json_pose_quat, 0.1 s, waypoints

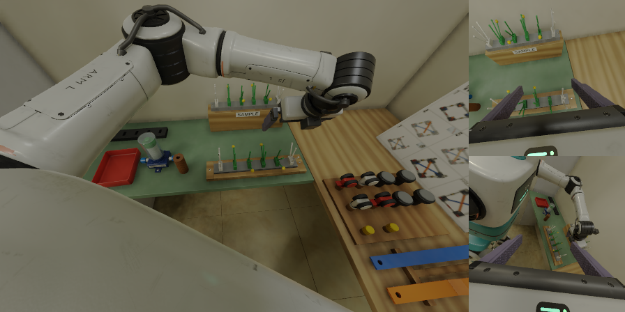R 268 -194 416, 17 80 -57, 92 8 39, 128. L 564 38 197, 49 27 -83, 49 -87 0, 128. Base. Head 24 51. Camera 139 31 530, 57 25 -78, 41 -91 0
{"right": {"position": [0.268, -0.194, 0.416], "rotation": [0.194, -0.534, -0.708, -0.420], "gripper": 0.128}, "left": {"position": [0.564, 0.038, 0.197], "rotation": [0.073, -0.925, -0.242, -0.283], "gripper": 0.128}, "base": [0.000, 0.000, 0.000], "head": [0.420, 0.898]}

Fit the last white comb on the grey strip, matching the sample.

{"done": true}
